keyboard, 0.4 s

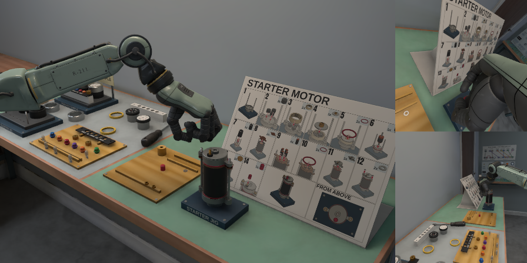R -9 448 889, 3 100 0, 99 -3 -16, 5, tips 22 39 129, 24 74 130, 8 53 89, -13 48 79. Base. Camera 580, 0 42 91, 100 1 0

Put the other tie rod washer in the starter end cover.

> a14 f44 w37 e16 x1
